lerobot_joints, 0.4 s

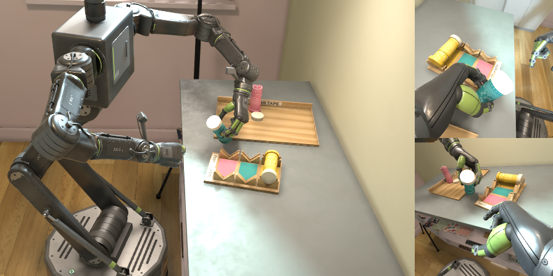R joints 92 77 -135 132 44 -3 75, 303 -139 94, -23 68 -70, 95 32 0, 43, tips 15 7 125, 15 86 125, 6 44 74, -10 40 66, -22 39 60. L joints 78 35 -93 85 117 -56 6, 444 35 110, -61 -26 -75, -63 73 26, 36, tips 15 -20 124, 24 -71 126, 6 -71 125, -10 -42 56, -22 -41 51. Torso joints 411. Base. Camera 646 -1458 1081, -14 82 -56, 98 20 5
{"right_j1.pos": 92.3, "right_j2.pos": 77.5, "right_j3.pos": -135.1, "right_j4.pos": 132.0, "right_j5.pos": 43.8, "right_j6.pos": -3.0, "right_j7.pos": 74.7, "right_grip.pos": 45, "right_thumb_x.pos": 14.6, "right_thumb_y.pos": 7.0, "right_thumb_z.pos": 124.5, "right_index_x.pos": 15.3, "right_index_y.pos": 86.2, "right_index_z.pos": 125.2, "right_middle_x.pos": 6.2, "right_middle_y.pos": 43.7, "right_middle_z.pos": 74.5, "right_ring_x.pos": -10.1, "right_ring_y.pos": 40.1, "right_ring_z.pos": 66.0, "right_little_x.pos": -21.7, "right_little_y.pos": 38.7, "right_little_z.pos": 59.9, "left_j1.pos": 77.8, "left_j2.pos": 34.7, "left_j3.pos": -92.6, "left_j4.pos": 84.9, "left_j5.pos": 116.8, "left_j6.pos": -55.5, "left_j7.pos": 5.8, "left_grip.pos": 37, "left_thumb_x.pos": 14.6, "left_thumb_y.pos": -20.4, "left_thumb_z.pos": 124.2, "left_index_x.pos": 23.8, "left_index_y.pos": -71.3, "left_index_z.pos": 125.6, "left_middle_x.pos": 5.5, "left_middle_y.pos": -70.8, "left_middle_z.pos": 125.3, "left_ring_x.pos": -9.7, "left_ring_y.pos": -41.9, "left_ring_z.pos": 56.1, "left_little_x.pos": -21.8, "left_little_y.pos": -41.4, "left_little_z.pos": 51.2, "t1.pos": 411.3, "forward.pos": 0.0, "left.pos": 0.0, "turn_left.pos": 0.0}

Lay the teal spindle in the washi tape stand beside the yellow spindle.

{"right_j1.pos": 92.5, "right_j2.pos": 77.5, "right_j3.pos": -135.2, "right_j4.pos": 132.0, "right_j5.pos": 43.9, "right_j6.pos": -3.0, "right_j7.pos": 74.7, "right_grip.pos": 45, "right_thumb_x.pos": 14.6, "right_thumb_y.pos": 6.3, "right_thumb_z.pos": 124.6, "right_index_x.pos": 15.3, "right_index_y.pos": 86.2, "right_index_z.pos": 125.2, "right_middle_x.pos": 6.2, "right_middle_y.pos": 43.7, "right_middle_z.pos": 74.7, "right_ring_x.pos": -10.1, "right_ring_y.pos": 39.8, "right_ring_z.pos": 66.5, "right_little_x.pos": -21.5, "right_little_y.pos": 38.7, "right_little_z.pos": 60.0, "left_j1.pos": 88.7, "left_j2.pos": 30.1, "left_j3.pos": -103.3, "left_j4.pos": 91.2, "left_j5.pos": 98.5, "left_j6.pos": -46.2, "left_j7.pos": 31.7, "left_grip.pos": 22, "left_thumb_x.pos": 16.4, "left_thumb_y.pos": -37.2, "left_thumb_z.pos": 120.8, "left_index_x.pos": 22.7, "left_index_y.pos": -62.5, "left_index_z.pos": 123.8, "left_middle_x.pos": 5.9, "left_middle_y.pos": -62.9, "left_middle_z.pos": 122.8, "left_ring_x.pos": -9.8, "left_ring_y.pos": -42.1, "left_ring_z.pos": 55.8, "left_little_x.pos": -21.1, "left_little_y.pos": -40.6, "left_little_z.pos": 51.9, "t1.pos": 411.0, "forward.pos": 0.0, "left.pos": 0.1, "turn_left.pos": 0.0}
